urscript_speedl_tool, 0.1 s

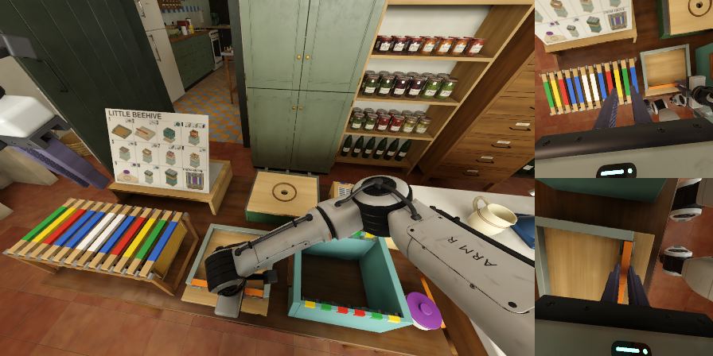R -72 602 148, 2 99 12, -14 13 -98, 15. L -341 244 246, 3 98 20, 99 0 -16, 25. Base. Camera 652, 0 69 72, 100 0 0

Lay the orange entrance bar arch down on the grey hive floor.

speedl(in_tool([-0.009, -0.006, -0.003, -0.41, 0.03, 0.00]), a=5) # right
rq_move(255) # right
speedl(in_tool([0.000, 0.000, 0.000, 0.00, 0.00, 0.00]), a=5) # left
rq_move(205) # left
set_base([0.000, 0.000, 0.00])
